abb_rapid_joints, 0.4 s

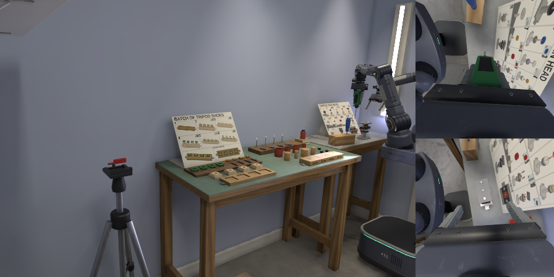R joints 6 13 5 96 13 70 -90, 441 -171 238, 2 55 -84, 100 -9 -3, 104. L joints -33 29 2 70 -18 93 -57, 452 40 317, 0 1 -100, 100 -5 0, 42. Torso joints 515. Base. Camera -902 2296 548, 81 -54 -23, -55 -84 2
T_ROB_R: MoveAbsJ [5.9,13.4,4.6,95.5,12.8,70.4,-90.1], vmax, fine, tool0;
T_ROB_R: g_MoveTo 104.4;
T_ROB_L: MoveAbsJ [-32.9,28.6,2.1,70.3,-17.8,92.7,-57.2], vmax, fine, tool0;
T_ROB_L: g_MoveTo 41.8;
Set_torso [515.3];
Set_base [0.0,0.0,0.0];

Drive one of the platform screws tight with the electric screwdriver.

T_ROB_R: MoveAbsJ [8.1,14.3,5.4,93.8,15.1,73.7,-98.2], vmax, fine, tool0;
T_ROB_L: MoveAbsJ [-41.6,40.1,3.9,59.7,-16.6,94.4,-45.1], vmax, fine, tool0;
T_ROB_L: g_MoveTo 29.6;
Set_base [0.2,-0.1,0.0];
